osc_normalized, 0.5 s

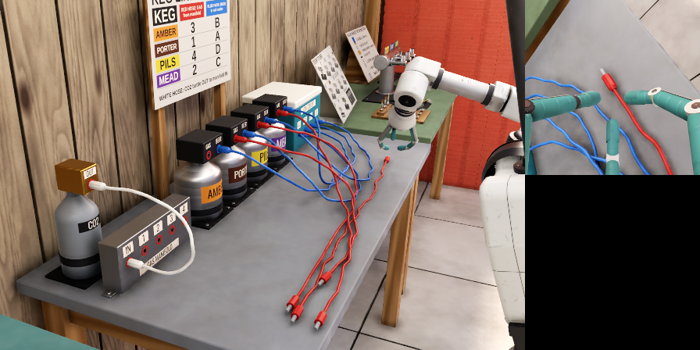R 518 -656 93, 29 -60 -74, -33 67 -67, 31, tips 0 -22 199, 19 11 200, -18 11 199. Base. Camera 35 956 643, 48 -80 -37, -86 -52 0

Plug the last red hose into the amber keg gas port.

[0.214, -0.295, -0.228, 0.001, 0.000, -0.015, 0.65, 0.000, 0.000, 0.000, 0.000, 0.000, 0.000, 0.000, 0.000, 0.000, 0.000, 0.000, 0.000]
